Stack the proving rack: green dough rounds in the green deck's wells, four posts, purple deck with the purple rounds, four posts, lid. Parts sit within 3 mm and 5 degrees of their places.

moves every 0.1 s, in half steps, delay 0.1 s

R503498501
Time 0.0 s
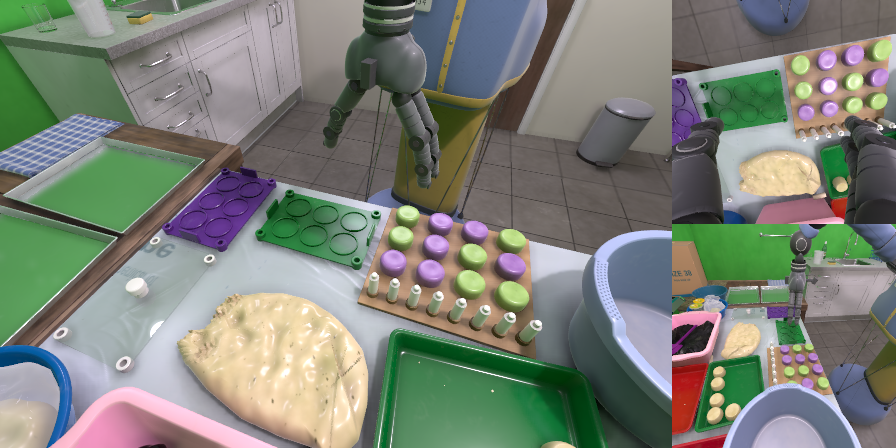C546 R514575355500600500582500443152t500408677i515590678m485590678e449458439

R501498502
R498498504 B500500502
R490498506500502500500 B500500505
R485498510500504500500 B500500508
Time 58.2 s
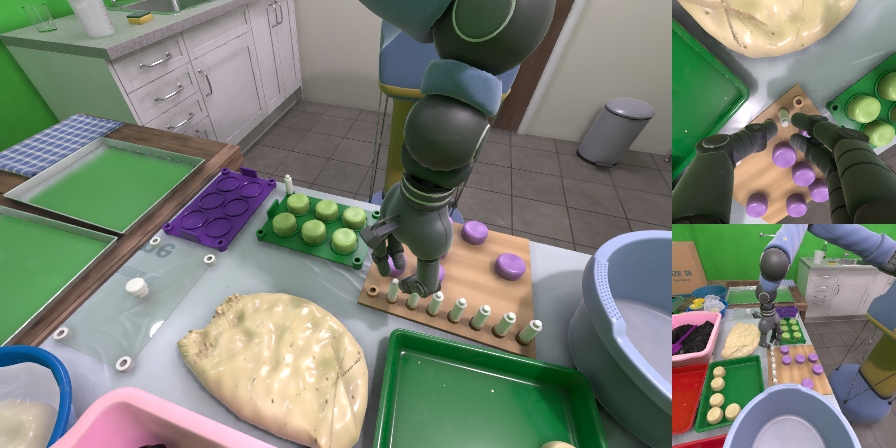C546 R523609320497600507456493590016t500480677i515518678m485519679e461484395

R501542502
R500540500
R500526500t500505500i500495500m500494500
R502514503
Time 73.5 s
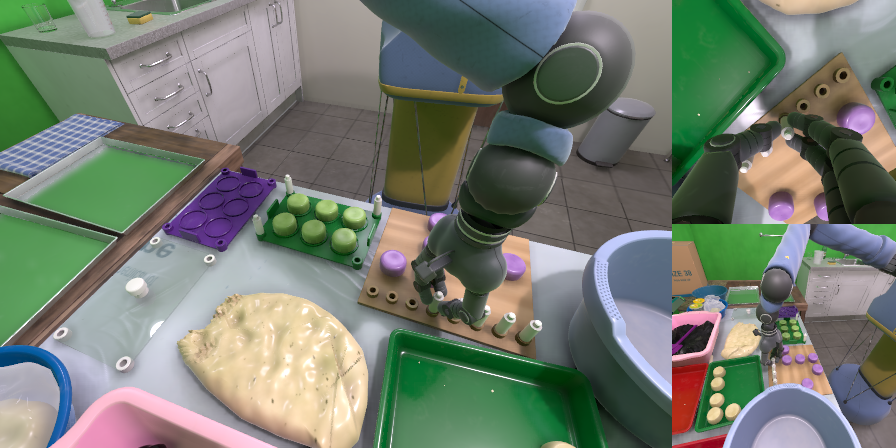C546 R540618314497600506456493590005t500485678i515513679m485513679e476491386

R501496502t500505497i500497498m500499498
R501482502t500504498
R499468506
R485464517
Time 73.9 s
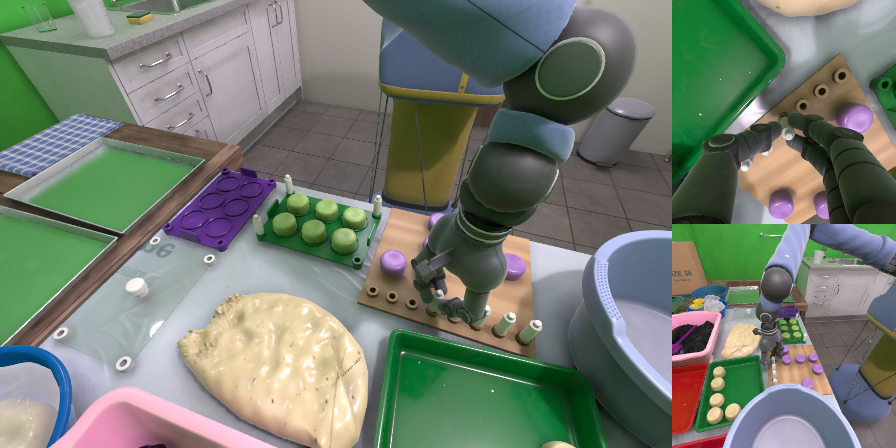C546 R540615314497600506456493590005t500486677i515513678m485514678e475489387

R468472532
R445482551
R430490565
R423492569m500497499
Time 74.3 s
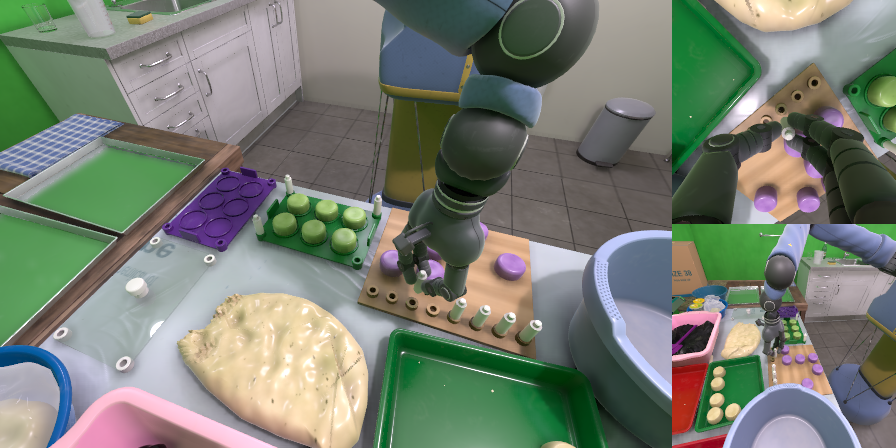C546 R529611323497600506456494590005t500486677i515513678m485514678e462486394

R421494570t500504499e421488551
R425494568i500496499
R431494564
R448494549
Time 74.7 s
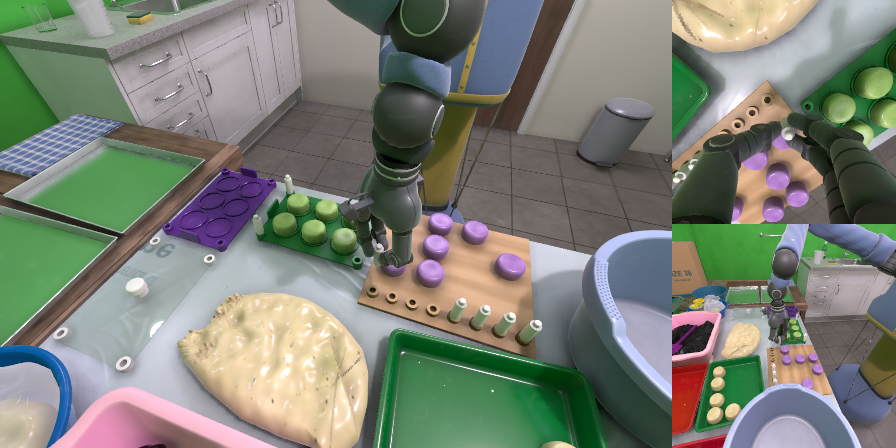C546 R513611337498600506456494590005t500486677i515513678m485514678e445483406

R466496533
R485498517
hold
R503496501501500502500
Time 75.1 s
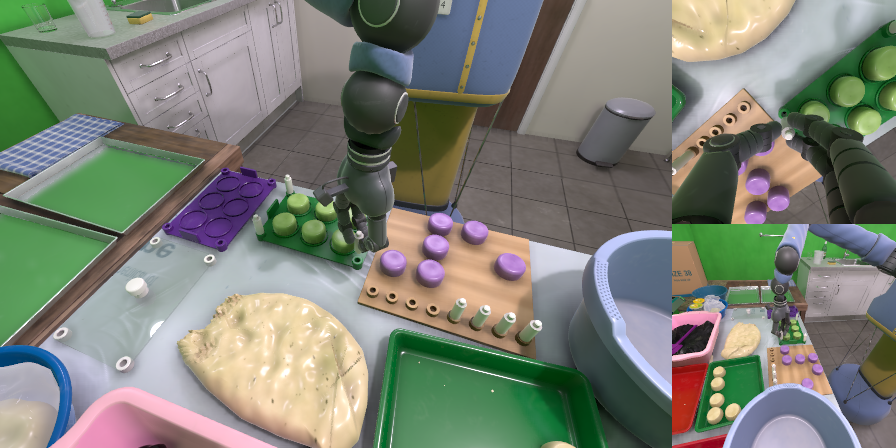C546 R508611342498600506456494590005t500486677i515513678m485514678e440483410

hold
R501500502
R500512500
R499524498497500499500
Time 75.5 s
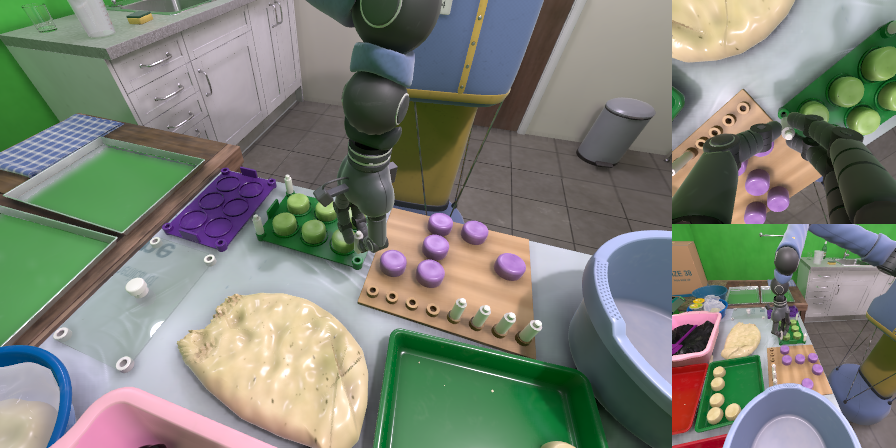C546 R508611342497600506457493590005t500486677i515513678m485514678e441484409

R502526499
R503520501
R503512501
R501508502
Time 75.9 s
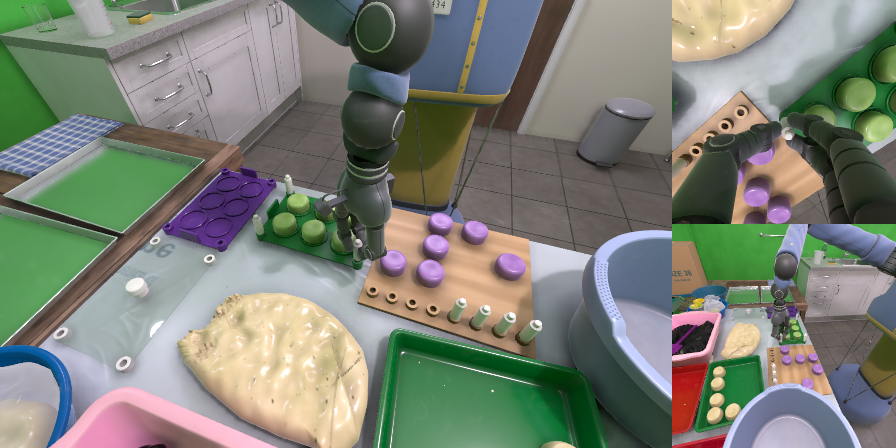C546 R508616341497600505456494590005t500486677i515513678m485514678e440487408

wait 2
R503498501
hold
Rt500503499i500497499m500498500
R501496502t500501500i500499500m500499500
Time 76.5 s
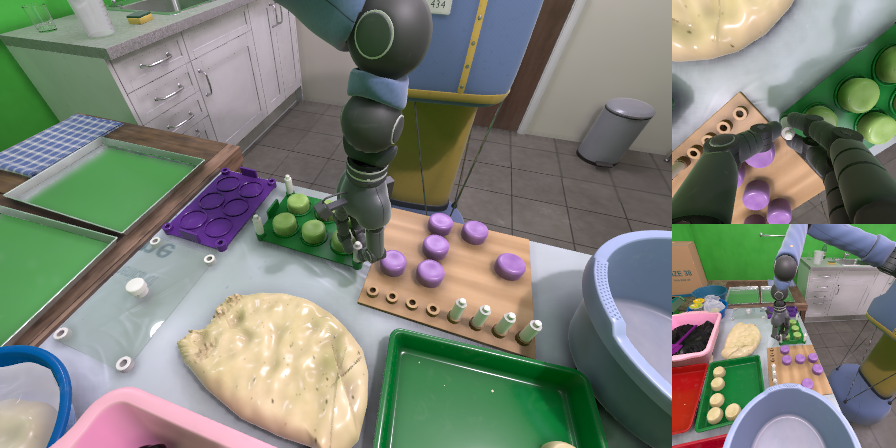C546 R508617341497600505456494590005t500486677i515513678m485514678e440488408

Rt500499500i500501500m500501500
Rt500498500i500502500m500502500
Rt500497500i500504500m500504500
R503496501t500495500i500505500m500505500
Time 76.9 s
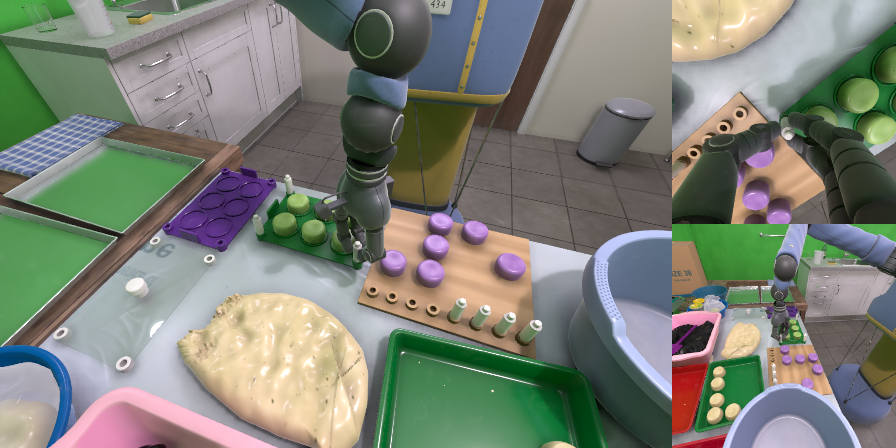C546 R508617341498600505456494590008t500485677i515515679m485515678e440487408

Rm500505500
Rm500501500
Rt500499499
R502488503i500500499m500499500
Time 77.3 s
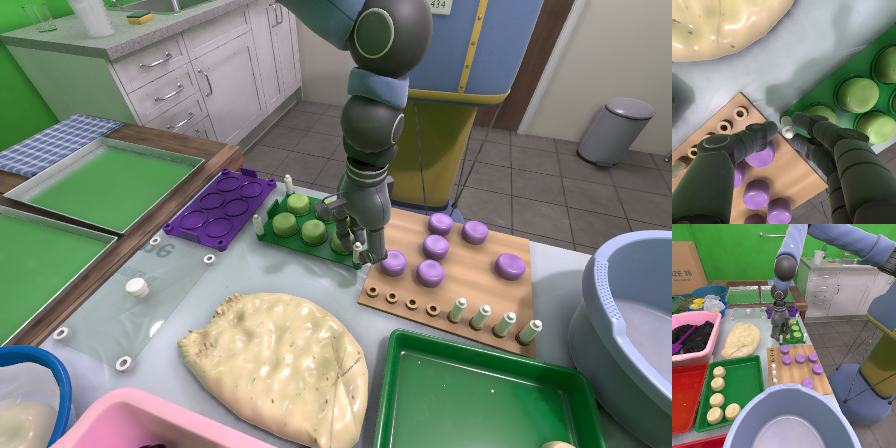C546 R508617341497600505456494590017t500480677i515519679m485519678e440487408

R502470503
R496456509500502500500e493474516
R485452521497504499500
R464460541494510499500t500499500i500501500m500501500
